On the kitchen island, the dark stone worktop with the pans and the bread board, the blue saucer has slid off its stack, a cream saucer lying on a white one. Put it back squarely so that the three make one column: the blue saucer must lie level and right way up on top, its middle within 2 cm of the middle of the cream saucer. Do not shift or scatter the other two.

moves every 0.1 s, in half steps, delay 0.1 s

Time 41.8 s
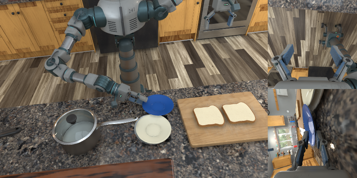C544 R496668403590533470466594500020e377647458 L586607456499600501401500490096e597565534

R498496500500500500480
R499496502
hold
hold
R499492502
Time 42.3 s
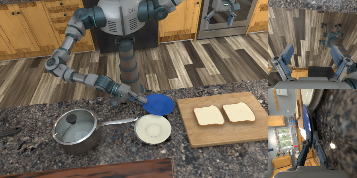C544 R496668403590533470465594500002e377647458 L586607456499600501401500490096e597565534

R498476500500504500500
R497458497500508500500
R494448483503518497500
R492448469505528497500
R492462453507534496500
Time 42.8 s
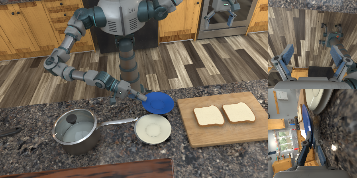C544 R496662400587534464465594504002e377645458 L586607456499600501401500490096e597565534

R490480438507536496500
R488496431507536496500
R488504429505534497500
R491508440503526497500
R492506454503520497500
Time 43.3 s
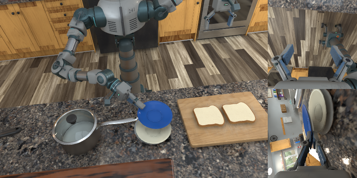C544 R493657383572536441471593521002e386652457 L586607456499600501401500490096e597565534

R494502477
hold
hold
R500504502503502505500
R502510501507502511500
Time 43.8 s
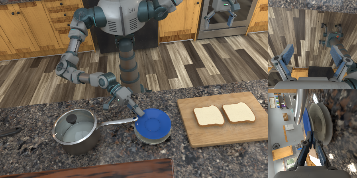C544 R492659377567536435474593525002e390654457 L586607456499600501401500490096e597565534

R500510502506500509500
R499508502506500507500
R497502503
R499498502502500501510
R497498503500500500506
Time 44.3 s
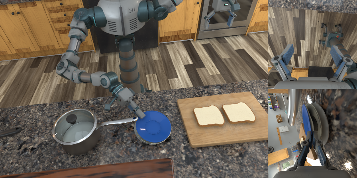C544 R493662377563545437468589531002e392651455 L586607456499600501401500490096e597565534

hold
R497498503500500500500
hold
R495496505
R492498508
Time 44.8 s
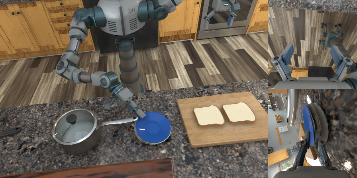C544 R492662377563546437467589532012e392651455 L586607456499600501401500490096e597565534

R487502512
R482504517
R476500521
R474492525500500500504
R467476533
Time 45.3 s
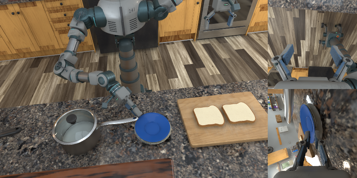C544 R488663381563546437467589532012e388653457 L586607456499600501401500490096e597565534

R462458537500500500536
R463438534
R468422529500500500540
R475420523500498500540
R482430517500498500535
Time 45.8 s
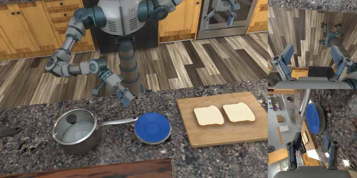C544 R479649389563545437467589532070e378649459 L586607456499600501401500490096e597565534

R490458511
R495484505
hold
R498496500
hold
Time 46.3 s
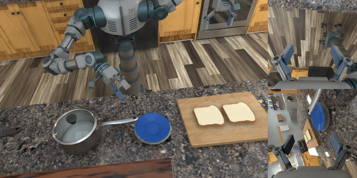C544 R478642391563546437467589532095e375644458 L586607456499600501401500490096e597565534

hold
hold
hold
hold
hold
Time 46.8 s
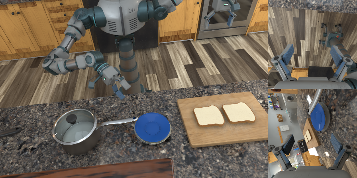C544 R478642391563546437467589531095e375644458 L586607456499600501401500490096e597565534

done
